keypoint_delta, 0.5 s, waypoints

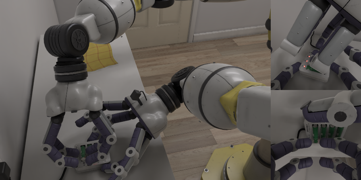R -159 633 385, 6 86 -50, 98 4 19, 18, tips 29 -22 211, 29 22 210, -29 21 210, -29 -21 211. L -124 639 433, -83 36 -43, -46 0 89, 202, tips 29 94 234, 29 -135 225, -29 -56 237, -29 57 237. Camera 1526, -1 68 73, 100 2 0

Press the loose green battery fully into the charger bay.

R487492474495495492504496493t500500500i500500500m500500500r500500500 L500500500t500500500i500500500m500513498r500486498
